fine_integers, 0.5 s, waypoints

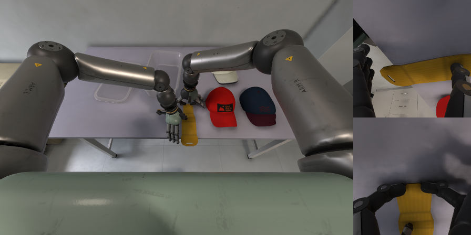R 592 -67 750, 1 -1 -100, 0 -100 1, 22, tips 0 -19 129, 23 99 132, 0 21 130, -23 99 132. L 423 -16 770, -17 -26 -95, 90 -44 -5, 126, tips 0 75 145, 23 -74 147, 0 -74 147, -23 -74 147. Base. Head 0 60. Camera 122 1 1414, 50 0 -87, 0 -100 0
59247,-6658,75021,31347,42,133,2158,0,-1871,12858,2303,9891,13244,0,2057,13015,-2303,9927,13213,42341,-1632,77045,25249,15908,-4334,12610,0,7543,14490,2303,-7407,14654,0,-7407,14654,-2303,-7407,14654,0,0,0,17,10466

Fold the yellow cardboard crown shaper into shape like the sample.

59245,-6723,75322,31413,-115,106,664,0,-1616,12748,2303,9188,13797,0,1627,12831,-2303,9230,13761,42205,-1550,76772,25391,16010,-4539,12610,0,7225,14615,2303,-7409,14653,0,-7409,14653,-2303,-7409,14653,-1,11,3,21,10462
